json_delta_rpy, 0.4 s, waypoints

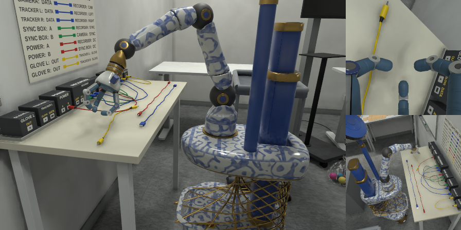R 491 322 866, 28 54 -80, 95 -4 30, 40, tips 0 -28 133, 24 14 133, -24 14 133. Base. Camera 74 1070 1156, 18 -92 -35, -98 -19 1

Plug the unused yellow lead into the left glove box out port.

{"arm": {"position": {"x": -53.2, "y": 53.3, "z": -20.9}, "rotation": {"roll": -2.5, "pitch": 1.7, "yaw": 27.1}, "thumb": {"thumb_x": 0.0, "thumb_y": 0.1, "thumb_z": 0.5}, "index": {"index_x": 0.2, "index_y": 0.1, "index_z": 0.1}, "middle": {"middle_x": -0.6, "middle_y": -0.1, "middle_z": 0.2}}, "base": {"forward": 0.1, "left": 0.0, "turn_left": 0.0}}
